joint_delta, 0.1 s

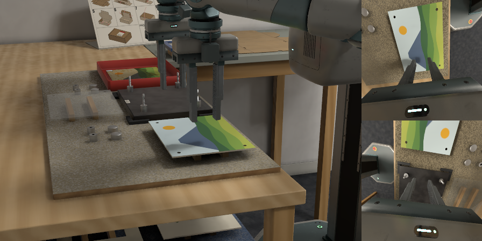R joints 109 2 -98 89 -71 84 -6, 548 105 97, -1 -1 -100, 100 0 -1, 40. L joints 105 62 -94 109 100 -97 -43, 547 381 96, 0 0 -100, -100 0 0, 40. Torso joints 580. Base. Camera 882 1460 452, -24 -92 -31, -97 26 -1

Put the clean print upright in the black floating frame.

R491412507411500503502500 L494559505462479481404500 B500500500
